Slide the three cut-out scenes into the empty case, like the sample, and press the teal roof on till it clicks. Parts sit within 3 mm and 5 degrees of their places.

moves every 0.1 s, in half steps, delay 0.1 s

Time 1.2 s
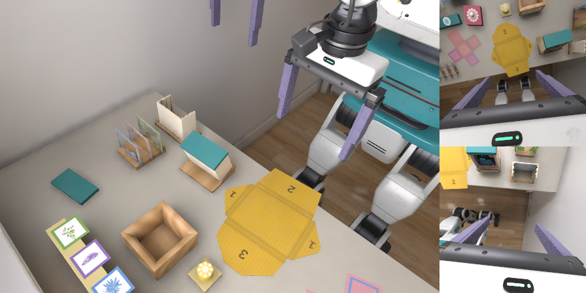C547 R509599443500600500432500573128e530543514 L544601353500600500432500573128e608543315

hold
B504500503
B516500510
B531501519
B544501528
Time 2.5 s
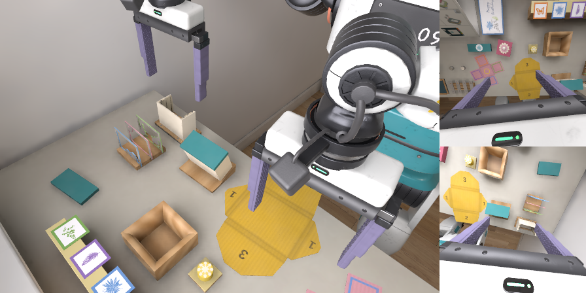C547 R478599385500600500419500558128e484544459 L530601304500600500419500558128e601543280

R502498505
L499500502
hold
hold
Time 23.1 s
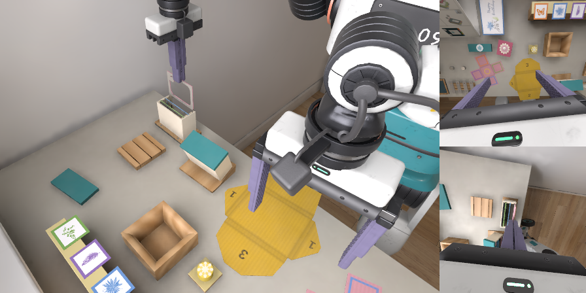C547 R475620419500600500568500573001e516527478 L530601303500600500418500558128e600543279

R500514500
R498520499
R498522499
R499528502
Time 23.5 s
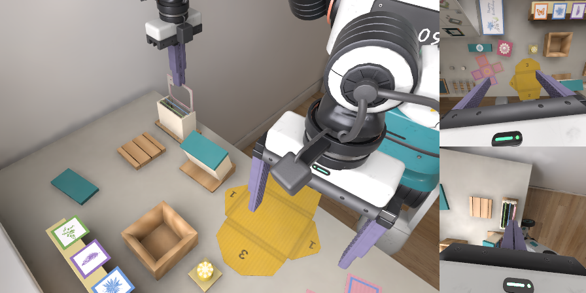C547 R474622419500600500568500573001e514528477 L530601303500600500418500558128e600543279

R500536500
R500546500e478516496
R500554500
R500550500
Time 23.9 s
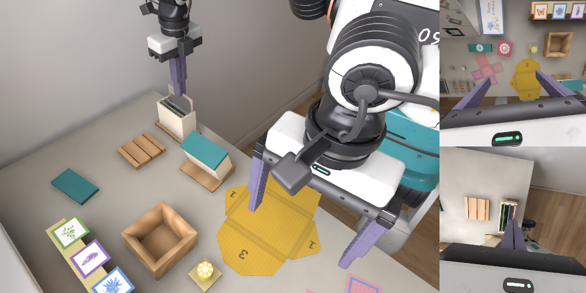C547 R474632419500600500568500573001e511530476 L530601303500600500418500558128e600543279

R500540500
R500528500
R502518501
R500508500
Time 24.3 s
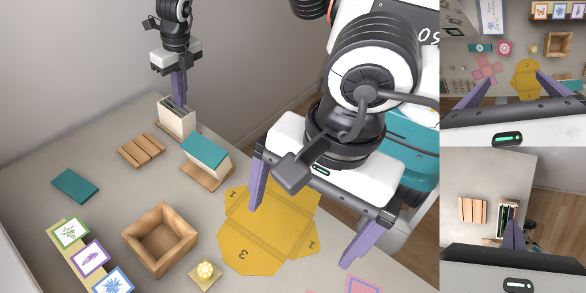C547 R474640419500600500568500573001e506532475 L530601303500600500418500558128e600543279

R500502500
hold
hold
R500500500500500500510
R500500500500500500507
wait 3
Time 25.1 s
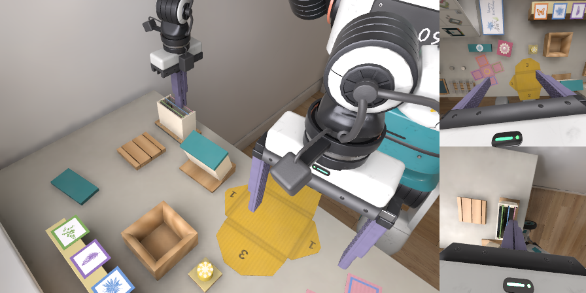C547 R474641419500600500568500573001e506532474 L530601303500600500418500558128e600543279

hold
hold
hold
hold
R500488500
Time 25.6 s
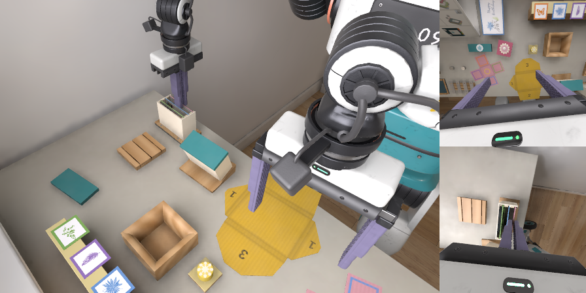C547 R474641419500600500568500573006e506532474 L530601303500600500418500558128e600543279

R500476500
R497464497
R489458489500500500540
R471470471500498500540
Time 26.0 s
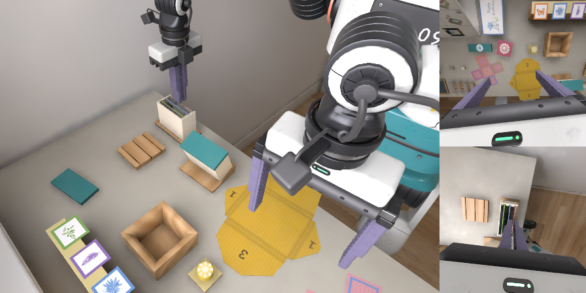C547 R474635419500600500568500573006e508531475 L530601303500600500418500558128e600543279

R452488453501496498540
R437500441501494498540
R430504431500494500540
R427506428499494502535
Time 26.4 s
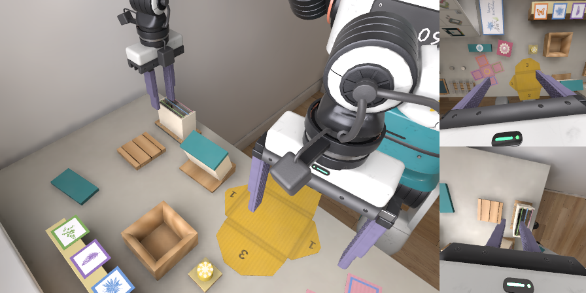C547 R462632408501600500566499575050e498537471 L530601303500600500418500558128e600543279

R427506428499492502500
R427506428499492502500
R427506430499494502500
R427506430499494502500
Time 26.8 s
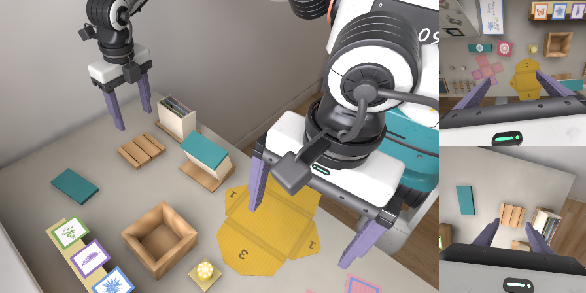C547 R446633392501600500562500579074e483552459 L530601303500600500418500558128e600543279

R427504428501494503500
R426504427501494503500e462558407
R426506427499492502500e468544401
R425508429499492504500
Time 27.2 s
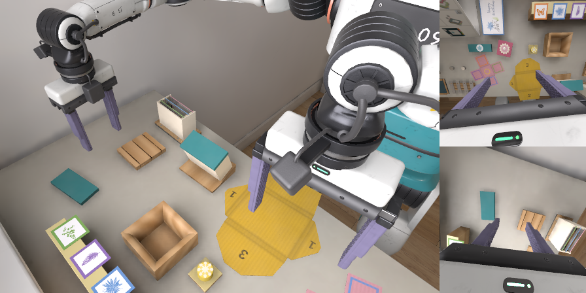C547 R430634377501600500558499581074e473568441 L530601303500600500418500558128e600543279

R428520433500494504500
R439542443500494504500
R453562456
R469570475
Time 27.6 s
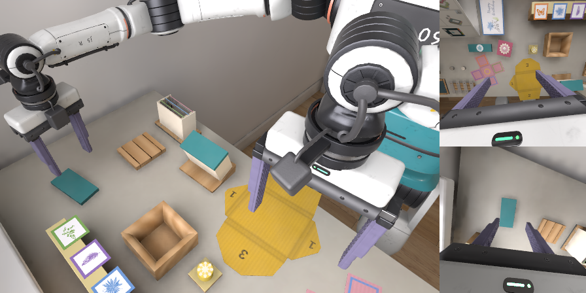C547 R417641363502600500554499584074e469575418 L530601303500600500418500558128e600543279

R482568491
R491554501
R496536500
R497518501
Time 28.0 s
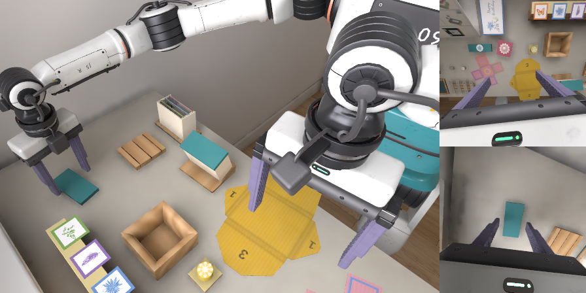C547 R414655361500600500554500584074e470580410 L530601303500600500418500558128e600543279

hold
hold
hold
hold
R500508500500498500489
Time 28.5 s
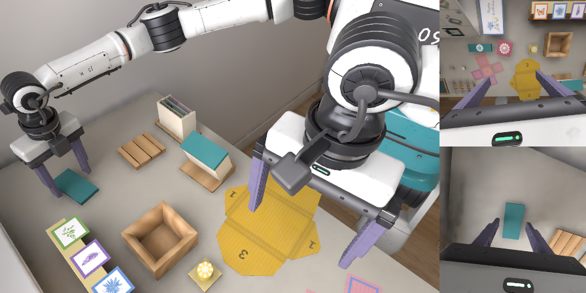C547 R414656361500600500554500584074e470580410 L530601303500600500418500558128e600543279

R500516500
R500520500
R500518500
R500512500
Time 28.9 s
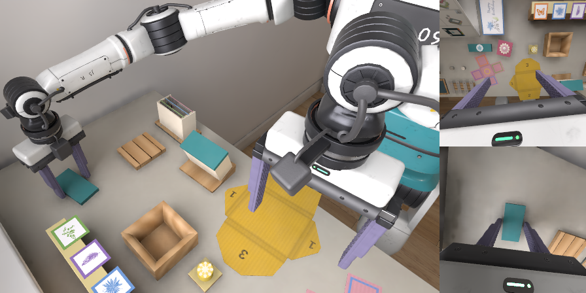C547 R414659361500600500553500585063e470581409 L530601303500600500418500558128e600543279

R500504500
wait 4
R500500500500500500497
R500500500500500500496
hold
hold
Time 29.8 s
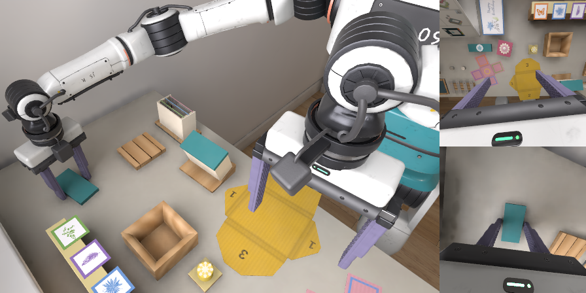C547 R414660361500600500553500585063e471582409 L530601303500600500418500558128e600543279

hold
R500500500500500500497
hold
R500500500500500500497
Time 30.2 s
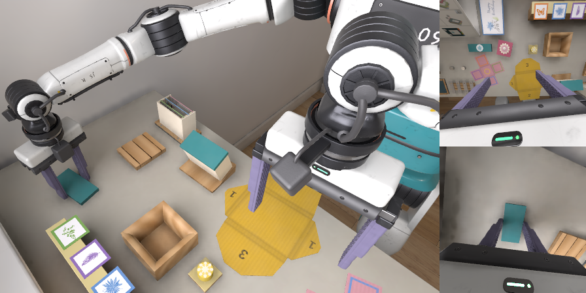C547 R414660361500600500553500585056e471582409 L530601303500600500418500558128e600543279

hold
R500500500500500500497
hold
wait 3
R500486500
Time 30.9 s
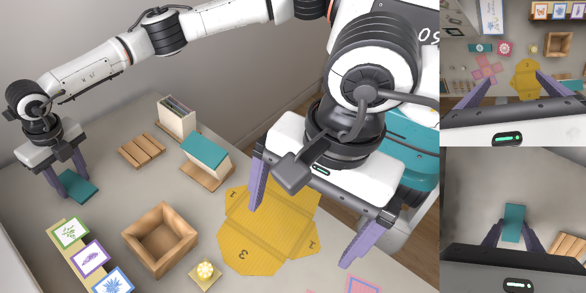C547 R414660361500600500553500585052e471582409 L530601303500600500418500558128e600543279

R500468500
R501442503503504499500
R510424508503506499500
R528424526503506499500
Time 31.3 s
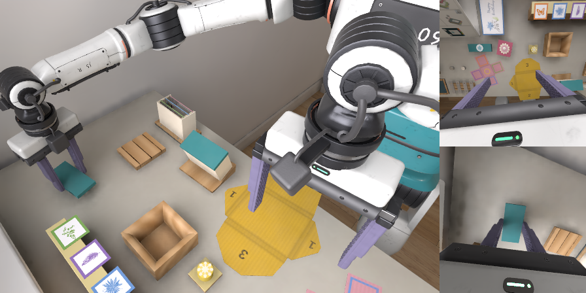C547 R414651361500600501555499584052e470579410 L530601303500600500418500558128e600543279

R546434546505506498500
R562456561505506498500
R571476569503506497500
R576486573503506497500
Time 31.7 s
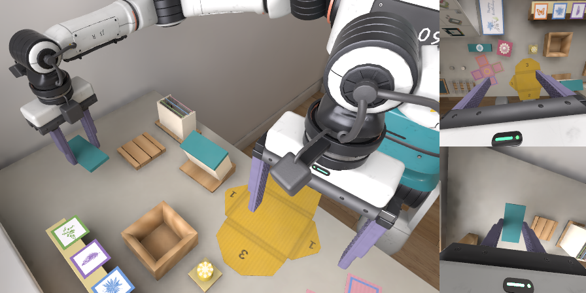C547 R425639372500600504558497581052e470574426 L530601303500600500418500558128e600543279

R579488572503508497500
R579488572503508497500
R577488571503506497500
R577488571504506495500
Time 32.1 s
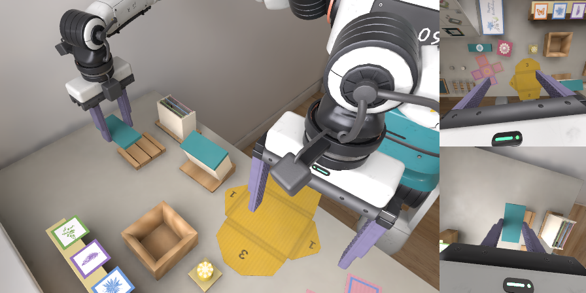C547 R442636388500600506562495578052e475564448 L530601303500600500418500558128e600543279

R576490573504506495500
R576488573503506497500
R577488571503506497500
R574496568503506497500
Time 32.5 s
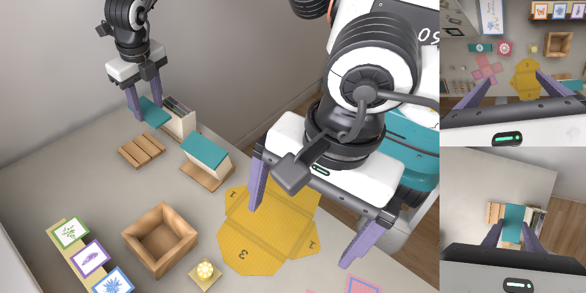C547 R456633402502600509565492575052e486548462 L530601303500600500418500558128e600543279

R566504563503506497500e552452536
R546514542503504497500
R522520520
R508516507
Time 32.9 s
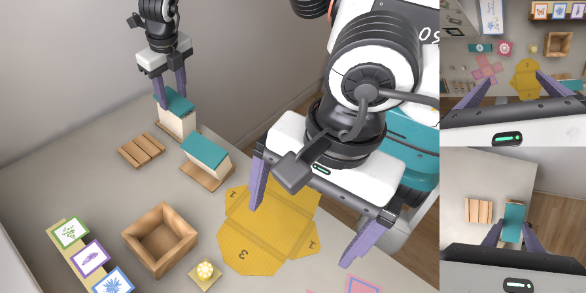C547 R471634415503599511568490572052e497537470 L530600303500600500418500558128e600543279

hold
hold
hold
R498506499
R498512499
